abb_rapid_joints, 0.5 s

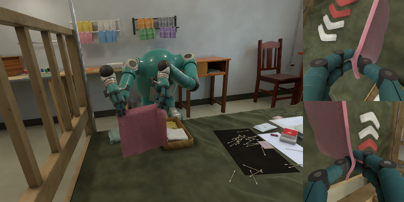R joints 81 36 28 96 31 -106 -8, 704 -358 300, 65 19 -74, 74 7 67, 0, tips 0 -9 147, 12 5 147, -12 5 148. L joints 107 7 -31 78 19 -91 78, 672 -164 298, 61 -30 -74, -78 -41 -47, 0, tips 0 7 147, 12 -6 147, -12 -7 147. Torso joints 172. Base. Camera 1448 -365 597, -93 19 -32, 22 97 -6
T_ROB_R: MoveAbsJ [81.2,36.0,27.9,95.7,31.2,-105.7,-8.1], vmax, fine, tool0;
T_ROB_R: g_MoveTo 0.0;
T_ROB_R: Set_thumb [0.0,-8.6,147.0];
T_ROB_R: Set_index [11.5,5.4,147.0];
T_ROB_R: Set_middle [-11.5,4.9,147.5];
T_ROB_L: MoveAbsJ [107.0,7.2,-30.9,78.2,19.3,-90.6,78.2], vmax, fine, tool0;
T_ROB_L: g_MoveTo 0.0;
T_ROB_L: Set_thumb [0.0,7.3,146.8];
T_ROB_L: Set_index [11.5,-5.7,146.7];
T_ROB_L: Set_middle [-11.5,-6.6,147.1];
Set_torso [171.6];
Set_base [0.0,0.0,0.0];

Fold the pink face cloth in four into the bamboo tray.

T_ROB_R: MoveAbsJ [79.7,36.4,29.5,94.9,32.4,-104.7,-9.7], vmax, fine, tool0;
T_ROB_R: g_MoveTo 0.1;
T_ROB_R: Set_thumb [0.0,4.4,141.2];
T_ROB_R: Set_index [11.5,-3.3,143.2];
T_ROB_R: Set_middle [-11.5,-4.3,143.7];
T_ROB_L: MoveAbsJ [106.6,5.9,-31.7,77.1,18.3,-89.7,78.9], vmax, fine, tool0;
T_ROB_L: Set_thumb [0.0,-5.3,141.0];
T_ROB_L: Set_index [11.5,2.6,143.4];
T_ROB_L: Set_middle [-11.5,2.1,143.2];
